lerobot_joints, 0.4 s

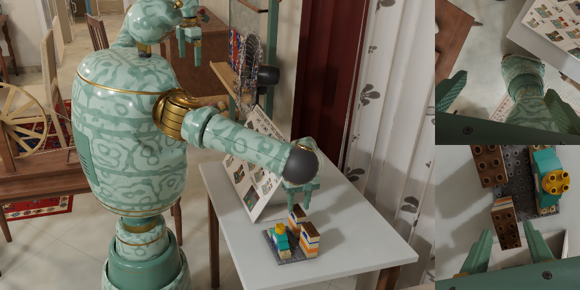R joints 80 61 -99 107 -130 82 133, 445 -321 112, 0 -1 -100, -95 30 0, 44. L joints 131 55 -84 124 -106 134 -154, 352 225 484, 1 2 -100, 1 -100 -2, 110. Torso joints 332. Base. Camera -320 -1088 932, 45 75 -49, 85 -52 -1
{"right_j1.pos": 80.0, "right_j2.pos": 61.5, "right_j3.pos": -99.2, "right_j4.pos": 106.9, "right_j5.pos": -130.2, "right_j6.pos": 82.1, "right_j7.pos": 133.1, "right_grip.pos": 40, "left_j1.pos": 130.7, "left_j2.pos": 54.8, "left_j3.pos": -84.5, "left_j4.pos": 124.4, "left_j5.pos": -105.6, "left_j6.pos": 133.7, "left_j7.pos": -154.1, "left_grip.pos": 100, "t1.pos": 331.7, "forward.pos": 0.0, "left.pos": 0.0, "turn_left.pos": 0.0}

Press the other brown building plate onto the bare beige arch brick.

{"right_j1.pos": 86.8, "right_j2.pos": 73.6, "right_j3.pos": -100.3, "right_j4.pos": 116.8, "right_j5.pos": -128.4, "right_j6.pos": 86.9, "right_j7.pos": 127.4, "right_grip.pos": 58, "left_j1.pos": 130.6, "left_j2.pos": 54.9, "left_j3.pos": -84.5, "left_j4.pos": 124.4, "left_j5.pos": -105.6, "left_j6.pos": 133.6, "left_j7.pos": -154.1, "left_grip.pos": 100, "t1.pos": 332.1, "forward.pos": 0.0, "left.pos": 0.0, "turn_left.pos": 0.0}
